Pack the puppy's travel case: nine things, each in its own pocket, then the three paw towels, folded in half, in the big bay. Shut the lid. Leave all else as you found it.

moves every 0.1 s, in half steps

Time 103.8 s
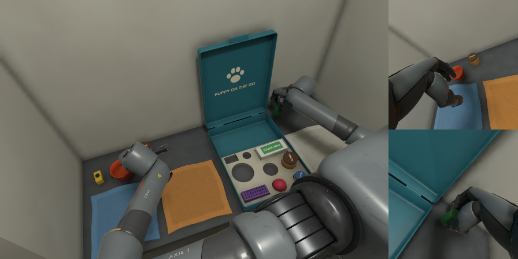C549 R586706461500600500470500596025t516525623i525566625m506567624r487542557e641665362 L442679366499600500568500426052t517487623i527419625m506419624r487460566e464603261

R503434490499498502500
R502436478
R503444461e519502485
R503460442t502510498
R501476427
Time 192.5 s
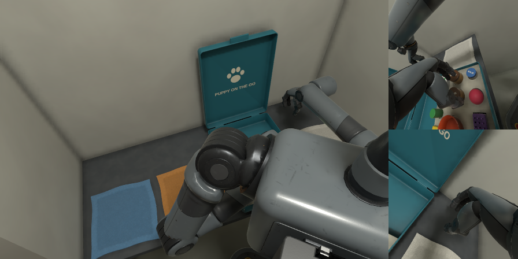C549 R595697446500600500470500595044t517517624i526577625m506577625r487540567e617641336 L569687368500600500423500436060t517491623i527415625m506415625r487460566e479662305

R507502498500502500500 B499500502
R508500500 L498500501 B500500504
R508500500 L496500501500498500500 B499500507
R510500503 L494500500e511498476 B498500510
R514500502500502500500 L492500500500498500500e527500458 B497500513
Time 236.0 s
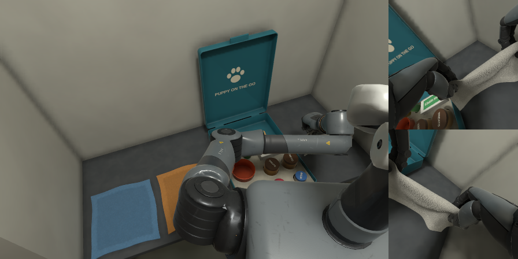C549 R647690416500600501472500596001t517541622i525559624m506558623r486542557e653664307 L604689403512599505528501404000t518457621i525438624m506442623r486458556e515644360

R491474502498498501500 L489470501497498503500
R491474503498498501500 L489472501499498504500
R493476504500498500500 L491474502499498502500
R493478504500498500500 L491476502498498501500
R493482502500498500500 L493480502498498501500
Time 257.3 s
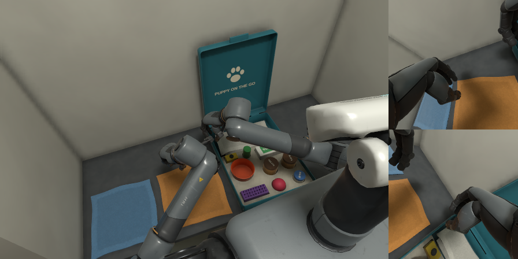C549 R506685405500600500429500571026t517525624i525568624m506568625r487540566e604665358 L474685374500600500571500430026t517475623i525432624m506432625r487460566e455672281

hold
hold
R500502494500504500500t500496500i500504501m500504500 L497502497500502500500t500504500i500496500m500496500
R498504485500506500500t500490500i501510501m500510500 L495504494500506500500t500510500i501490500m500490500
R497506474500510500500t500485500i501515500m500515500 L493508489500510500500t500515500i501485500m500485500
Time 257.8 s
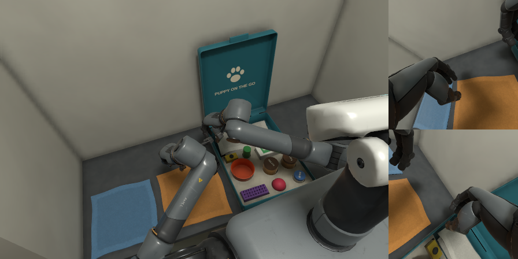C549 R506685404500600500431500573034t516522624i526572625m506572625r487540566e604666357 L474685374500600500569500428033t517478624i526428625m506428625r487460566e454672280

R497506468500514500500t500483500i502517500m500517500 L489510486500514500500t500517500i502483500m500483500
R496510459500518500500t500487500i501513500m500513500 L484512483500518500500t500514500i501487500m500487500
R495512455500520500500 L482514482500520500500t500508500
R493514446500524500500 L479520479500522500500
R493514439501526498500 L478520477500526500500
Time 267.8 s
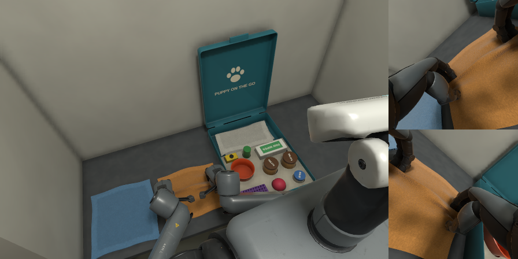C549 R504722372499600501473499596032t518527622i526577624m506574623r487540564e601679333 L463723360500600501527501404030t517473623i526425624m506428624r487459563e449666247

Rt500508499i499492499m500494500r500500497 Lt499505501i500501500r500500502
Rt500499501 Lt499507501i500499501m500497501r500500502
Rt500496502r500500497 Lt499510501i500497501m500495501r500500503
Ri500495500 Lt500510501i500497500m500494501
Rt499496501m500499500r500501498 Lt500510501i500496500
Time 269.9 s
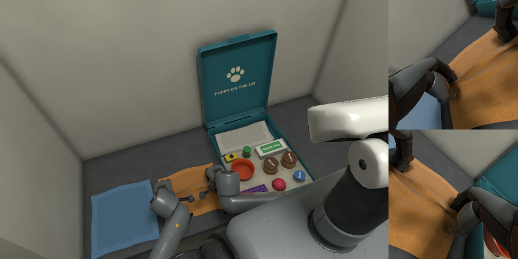C549 R504722372500600501473499596043t517516623i526575624m506576624r487540567e601679333 L463723360500600502527502404019t517467622i526430625m506433623r487459559e449666247

Rt501515498i500494499m500495499r500500498 Lt500508501i500501500m500497501r500500503
R500508500t502525495i499489498m500490497r500500497 L499510496t499511501i500497500m500494501r500501506
Rt502526494i499487498m500488497 Lt499512501i500496500m500493501r500501507
Rt501515496i499490498r500500497 Lt499511501i500496500m500493501
Rt500502500i499493499m500496500r500500497 Lt500511501i500496500m500494501
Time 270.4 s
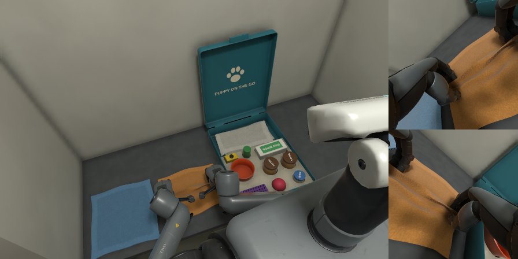C549 R504722372500600501473499596011t518539619i525568623m506565622r487540563e601679333 L463723360500600501527501404030t517475622i526429624m506429624r487460566e449666247

R502508499t499496502i500496500m500499501 L499508498t500511501i500495500m500494501
Rt499494503m500500502r500500497 Li500495501
Rt499494502i500497500 Lt500509501m500495501
Rt500495502r500501498 Lt499508501
Rt500496501i500498500m500501500 Lt500502501i500498501m500498501
Rt500493502i500501501m500504501r500500503 L498508499t500490499i500504500m500504500r500500499
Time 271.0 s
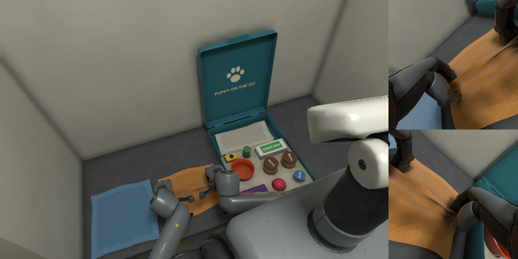C549 R504722372500600501473499596017t517533622i525567624m506565623r487541559e601679333 L463723359500600501527501404037t517480623i526427624m506426624r487460566e449666247

Rt500490501i500503500m500506501r500499506 Lt501480496i499508498m500509498r500500497
Rt499490501i500504500m500507501 L498508499t502473493i499512497m500513496
Rt499490501i500505500m500506501r500500505 Lt502481495m500510497r500500497
Rt499491502m500506502 L499506498t501495499i499507499m500504499r500500497
Rt499491501i500506501 Lt499503502i500504500m500501501r500500497
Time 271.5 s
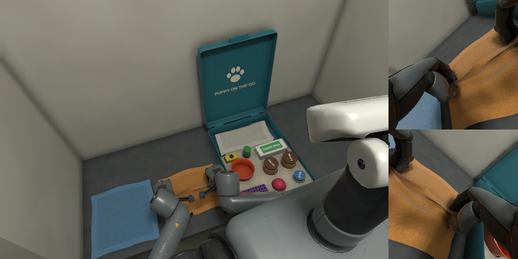C549 R504722372500600501473499596027t517526623i526569624m506569624r487540566e601679333 L463723360500600501527501404009t518460619i525434623m506435622r487460562e449666247

Rt499491501m500505501 L499508498t499506502i500502500m500500501r500500497
R502508501t500491501i500505501m500505501 Lt499506502i500502500m500500501r500500497
Rt500492501i500505501 Lt499506502m500500501r500499498
Rt500501500i500501500m500500501
Rt501511498i500496499m500495499r500500498 L499510498t499507502i500499501m500498501r500500503
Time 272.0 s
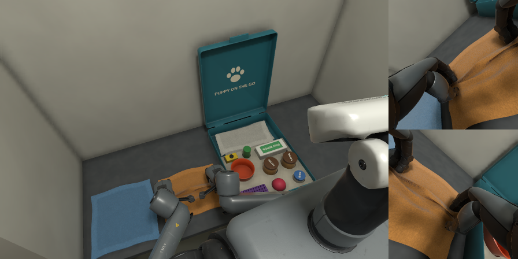C549 R504722372500600500473499596032t517522623i526570624m506571624r487540567e601679333 L463723360500600501527501404014t517466622i525434624m506436623r487459559e449666247

R502508501t502521495i499492498m500491497r500500497 Lt499509502i500497501m500495501r500501506
Rt502525493i499490498m500489496 Lt500510502i500496501r500501507
Rt502517495m500492498r500500497 L499510496t500510502m500494502r500500505
Rt500504500i500495500m500496500r500500497 L499508496t500511502i500495501
Rt499497502i500497500m500498501 Lt499511502i500495501m500495502
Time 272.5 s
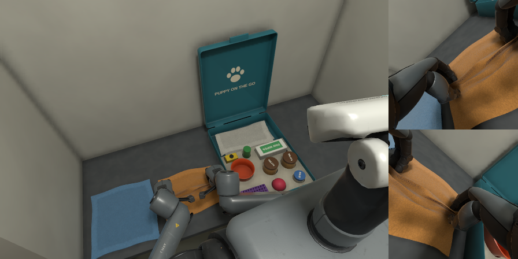C549 R504722372500600501473499596009t519540620i525565624m506565623r487540562e601679333 L463723359500600501527501404022t517472623i525433624m506433624r487460566e449666247

R501508498t499496502r500500497 Lt499511501i500495501
Rt499496501i500498500 Lt499511500i500495500m500495501
Rt499496501m500499500r500501497 Lm500495501
Rt499496501i500499500r500500499 L498508499t500503500i500498500m500498500
Rt499494502i500501501m500501501r500500503 Lt500491499i500504500m500503500r500500499
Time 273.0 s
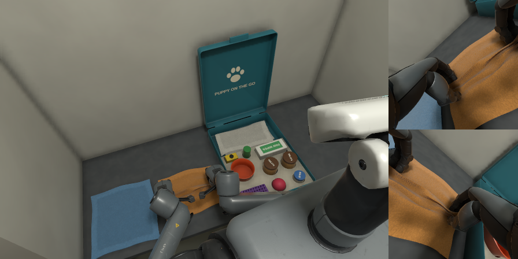C549 R504722372500600501473499596013t518535622i525565624m506564623r487541559e601679333 L463723359500600501527501404029t517477623i526431624m506432624r487460566e449666247

Rt499492502i500502501m500503501r500499506 Lt501481496i499509498m500507498r500500497
R502508499t499491502i500503501 Lt503472492i499513497m500511496
Rt499494501i500501500m500501501r500500505 Lm500510496r500500497
Rt499494501m500501501 Lt502485495i499510498m500508498r500500497
R502508499t499494501 L499508498t500490497
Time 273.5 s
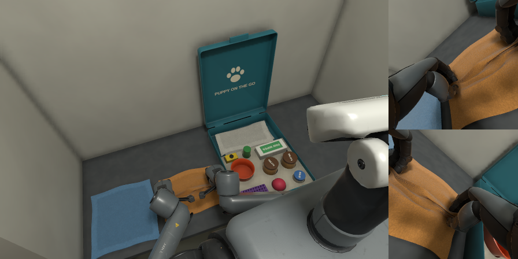C549 R504722372500600501473499596017t517531623i525565624m506565624r487540566e601679333 L463723360500600501527501404006t519459620i525437624m506438623r487459562e449666247

Ri500501501 Lt500493498i499507499m500506499r500500497
Rt499493502 Lt499496499i500506499m500505499
Lt499499500i500504499m500503499r500499497
Rt500501500i500499500m500499500 Lt499500501m500502500
R502508499t501512496i499494498m500494498r500500498 Lt498502501i500502500r500499498
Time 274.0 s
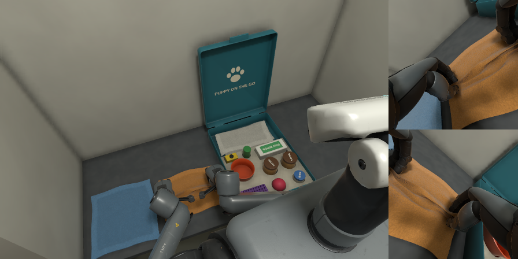C549 R504722372500600501473499596019t517529624i525565625m506565624r487540567e601679333 L463723360500600501527501404006t519461621i525438624m506438623r487459558e449666247

Rt502520493i499489497m500490496r500500497 Lt498503501m500501500r500499499
Rt502518494i499490497m500491497 Lt498504501r500500501
Rt502516494i499490497m500491497r500500497 Lt499499500i500504499m500503499r500500502
Rt501515494i499490497m500491496r500500497 L499508496t500493498i499506498m500505498
R502508499t501516494i499489497m500490496 Lt500489496i499508497m500507497r500500499
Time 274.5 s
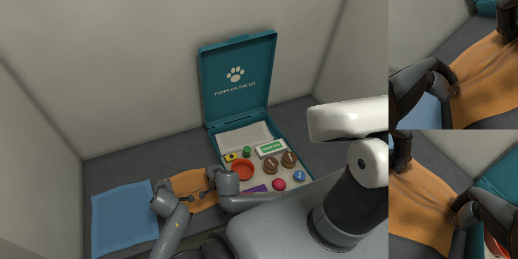C549 R504722372500600501473499596005t518539621i525561624m506561623r487540562e601679333 L463723360500600501527501404007t519462621i525438624m506439624r487458559e449666247

Rr500500497 Lm500507498r500499498
Rt501514495i499490497 Lt500490497i499507498m500506498
Rt501512496i499491497m500491497r500500497 Lt500491497
Rt501516494i499488496m500489496r500501497 Lt501484494i499510497m500509496
Rt502518493 L499510498t501482493i499512496m500510496r500500499
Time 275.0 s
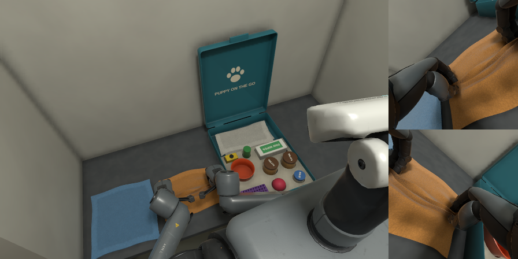C549 R504722372500600501473499596005t518539621i525561624m506561624r487541558e601679333 L463723360500600501527501404005t519461621i525439624m506440623r486457557e449666247

Rm500488495
Ri499487496r500501499 Lt501482492m500510496
L499508498i499512496
Rr500501499
Rt502519492 Lt501482492i499513496
Lm500510496
Lt501481492
Lm500511496
Lm500511495
Lt501480492i499513495
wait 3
Li499514495
Lm500511495
hold
hold
R502504499 L499506498
R502500499 L499502498
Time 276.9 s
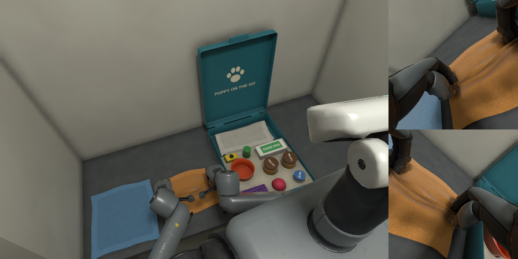C549 R504722372500600501473499596005t518540621i525561625m506561624r486543556e601679333 L463723360500600501527501404003t519460622i525440624m506441624r486457556e449666247

R502496499m500487494 L499496498
R502488499i499487495 L499488498
R500480500 L499480498m500511495
R500476500m500488495 L500476500
R499472502 L499472502
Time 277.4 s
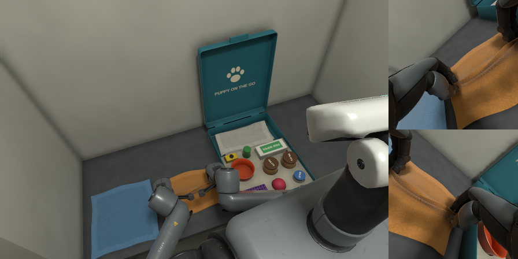C549 R505718372500600500473500596004t518539621i525560624m506560624r486543556e600679334 L463718359500600500528500404003t519460622i525440624m506442624r486457556e448665247

R499470502 L499468502
R499468502i499487495 L498468501
R499468502 L499468502
R499466502 L499468502
R499468502 L499466502
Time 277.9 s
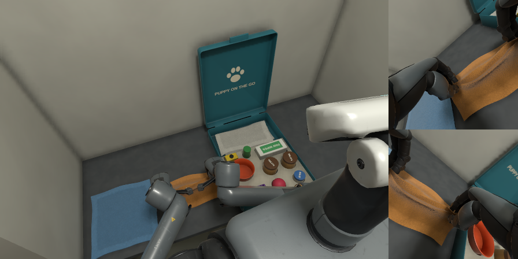C549 R504708372500600500473500596004t518539622i525560624m506560624r486543556e599679334 L462709360500600500528500404003t519460622i525440624m506442624r486457556e446663248

R499468502 L499466502
R499468502e494496513 L499468504
R499466504 L499468504
R501468504 L499468502
R499468502 L499468502
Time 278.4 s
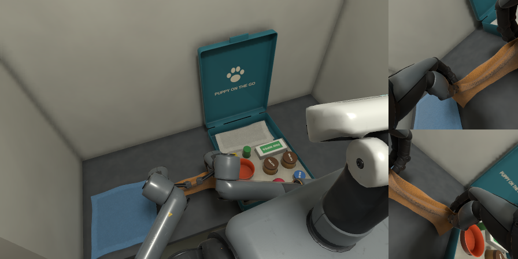C549 R504700373500600500473500596004t518539622i525560624m506560624r486543556e597678337 L462700360500600500528500404003t519460622i525440624m506442624r486457556e443662249

R499468502 L499468502
R499470502 L499470502e488490507
R499476502 L499474502
R499480502 L499480502
R499482502 L499484502
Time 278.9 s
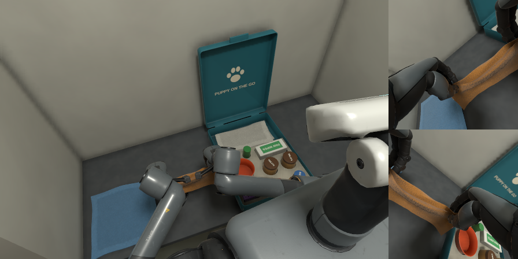C549 R504692373500600500473500596004t518539622i525560624m506560624r486543556e594678338 L462693361500600500527500404003t519460622i525440624m506442624r486457556e441660251

R499486502 L499486502
R499492502 L500490500
R500496500 L500496500
hold
hold
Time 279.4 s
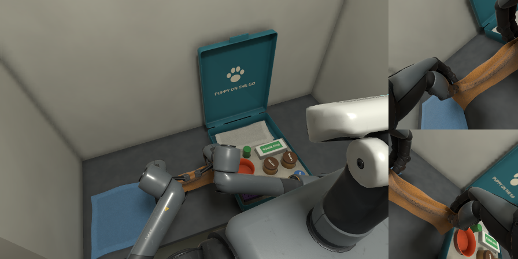C549 R504691374500600500473500596004t518539622i525560624m506560624r486543556e593678339 L462692361500600500528500404003t519460622i525440624m506442624r486457556e440660252

hold
hold
hold
hold
hold
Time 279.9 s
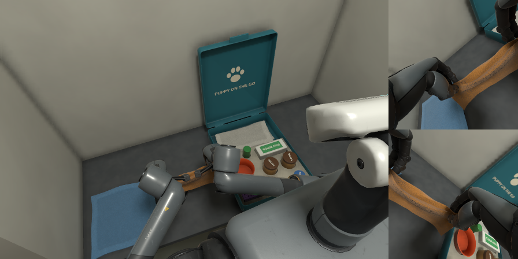C549 R504691374500600500473500596004t518539622i525560624m506560624r486543556e593678339 L462692361500600500528500404003t519460622i525440624m506442624r486457556e440660252

hold
hold
hold
hold
hold
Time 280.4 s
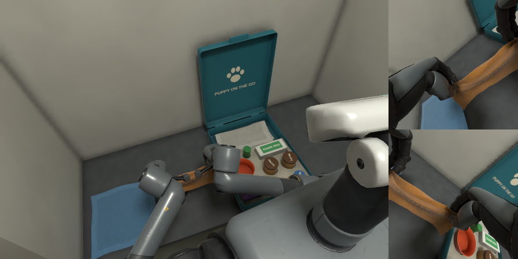C549 R504691374500600500473500596004t518539622i525560624m506560624r486543556e593678338 L462692361500600500528500404003t519460622i525440624m506442624r486457556e440660252

hold
hold
hold
R501496502 L499494502
R500490506 L501490504
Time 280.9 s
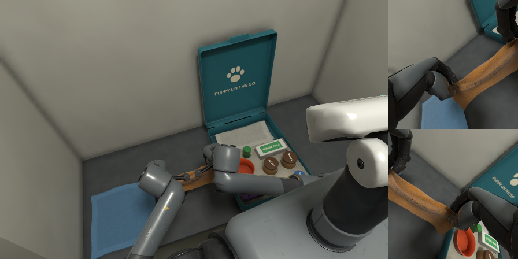C549 R504690374500600500473500596004t518539622i525560624m506560624r486543556e593678339 L462691361500600500527500404003t519460622i525440624m506442624r486457556e440660252

R500486508 L500486508
R499482510 L499480510
R500476513 L498474512
R501470517 L500472515501500498500
R501468519500498500500 L503468518501498498500
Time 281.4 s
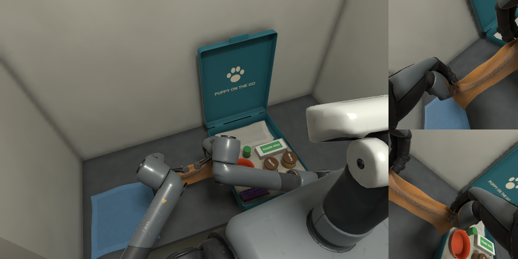C549 R504684377500600500473500596004t518539622i525560624m506560624r486543556e591677341 L462685364500600500528500404003t519460622i525440624m506442624r486457556e439659257

R504468520 L507466519
R516470522e505492518 L515470521
R527476523 L525476520
R539488522 L540486520
R551496519 L551494519
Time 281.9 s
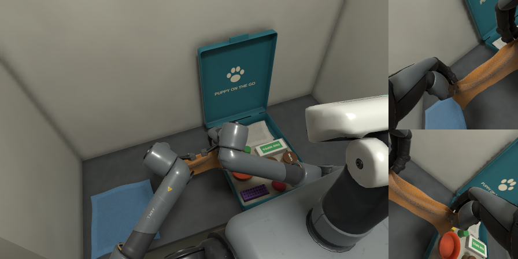C549 R511678383500600500472500596004t518539622i525560624m506560624r486543556e593675344 L469678370500600500528500404003t518460622i525440624m506442624r486457556e439661267

R555500519 L555500519
R555500519 L555502519
R554500520 L555502519
R554502520 L554500520500498500500
R555502519500498500500 L554500520
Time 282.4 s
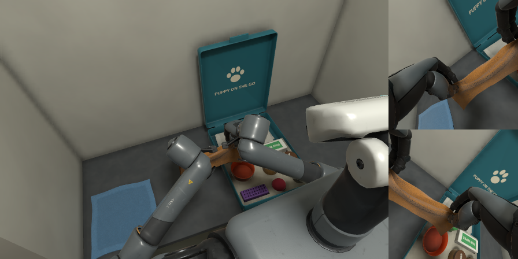C549 R526678389500600500472500596004t518539622i525560624m506560624r486543556e606676341 L484679375500600500529500404003t518460622i525440624m506442624r486457556e444665279

R555500519e552494488 L555500519
R557500519 L556500517501500498500
R557500519 L555500519
R555500519 L555502519
R554502520 L555500519e526502545
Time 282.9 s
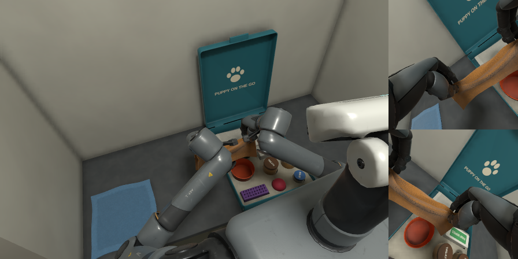C549 R541678394500600500471500596004t518539622i525560624m506560624r486543556e619674337 L499679380500600501529501404003t518460622i525440624m506442624r486457556e451667291

R554502520 L555500519e527500543
R555500519 L554500520e532500541
R555500519 L555500519e534500539
R555502519 L556502517e535500538
R555500519 L555500519500498500500e537498538
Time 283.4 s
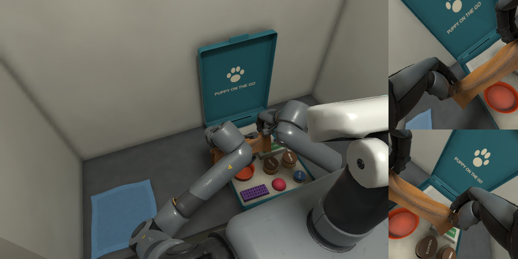C549 R556679399500600500471500596004t518539622i525560624m506560624r486543556e629672331 L515679385500600500529500404003t518460622i525440624m506442624r486457556e460667302

R553500518 L553500520
R547500516 L547500516t502479491
R544500515 L544500515501500498500
R538500513 L538500511
R532500512500500500500 L533500510
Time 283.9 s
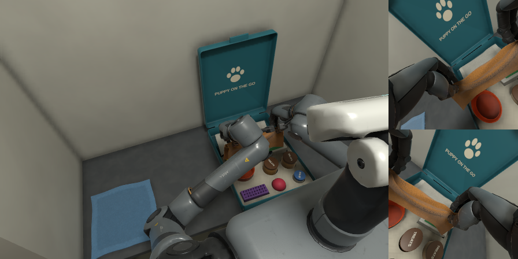C549 R568679404500600500471500596004t518539622i525560624m506560624r486543556e636670326 L527679390500600501530500405003t518460622i525440624m506442624r486457556e469666311

R526502510 L526500510e511490520
R522500509 L522500509e502486521
R517500505 L515500505m500511495e499486516
R511500503 L511498503e496488513
R506500502 Le498492508
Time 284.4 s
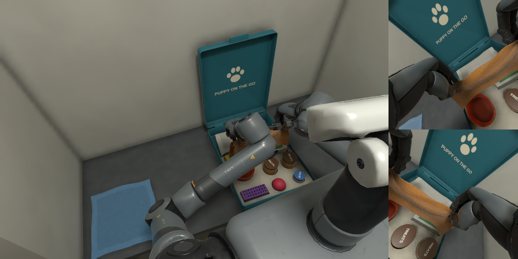C549 R573679405500600500471500596004t518539622i525560624m506560624r486543556e638669324 L532679391500600501530501405003t518460622i525440624m506442624r486457556e470663315

hold
hold
hold
L500500500
R500500500500498500500
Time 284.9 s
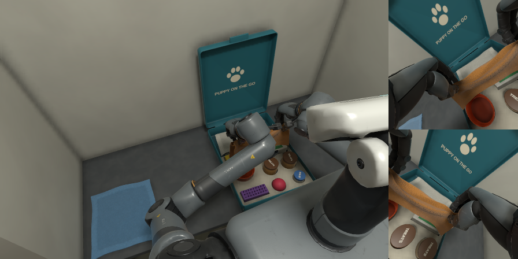C549 R573679405500600500470500596004t518539622i525560624m506560624r486543556e638669324 L531679391500600501530501405003t518460622i525440624m506442624r486457556e470663316

hold
hold
hold
R500504500 L500504500
R500510500 L500510500
